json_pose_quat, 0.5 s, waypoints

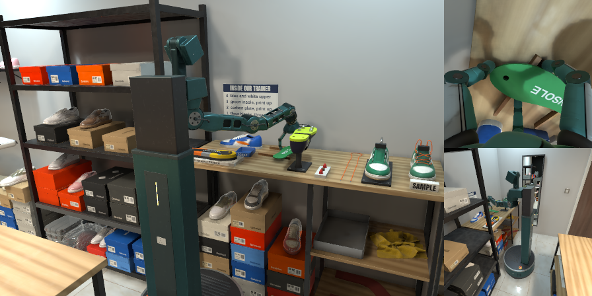R 677 -283 20, 0 0 -100, -100 7 0, 94, tips 0 -54 153, 48 28 152, -49 28 152. Base. Camera -1141 -853 559, 84 47 -27, 48 -87 -3
{"arm": {"position": [0.677, -0.283, 0.020], "rotation": [0.001, 0.682, -0.731, 0.001], "gripper": 0.094, "thumb": [0.000, -0.054, 0.153], "index": [0.048, 0.028, 0.152], "middle": [-0.049, 0.028, 0.152]}, "base": [0.000, 0.000, 0.000]}

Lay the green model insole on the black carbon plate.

{"arm": {"position": [0.677, -0.283, 0.038], "gripper": 0.079, "thumb": [0.000, -0.050, 0.153], "index": [0.040, 0.023, 0.152], "middle": [-0.040, 0.024, 0.152]}}
